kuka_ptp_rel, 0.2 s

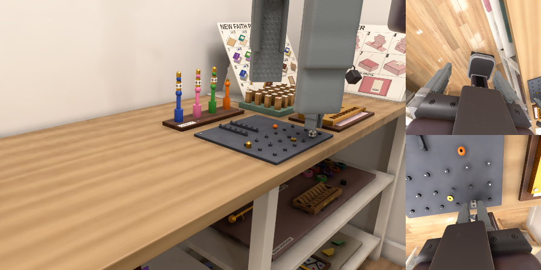R joints 56 33 66 98 0 -17 -4, 168 -347 38, 0 0 -100, -78 -62 0, 20. L joints 1 16 45 76 0 43 -1, 470 198 254, 0 0 -100, 0 -100 0, 94. Torso joints 840. Base. Camera 576 457 303, -15 -93 -33, -99 15 3

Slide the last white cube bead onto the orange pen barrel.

R: PTP_REL {A1 0.13, A2 1.89, A3 0.31, A4 -1.72, A5 0.04, A6 -0.45, A7 0.46}
